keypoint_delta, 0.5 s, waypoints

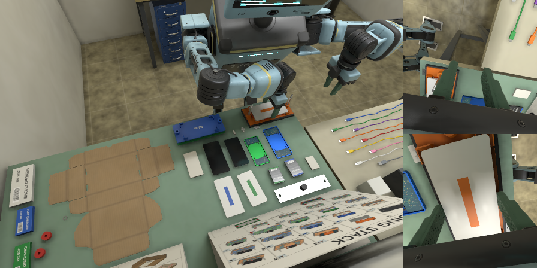R 304 828 646, 0 100 0, -30 0 95, 77. L 516 695 644, 0 100 0, 28 0 -96, 36. Base. Camera 867, 0 85 52, 100 0 0

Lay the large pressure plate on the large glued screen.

R500500500504499485497500514 L500500500 B500500500
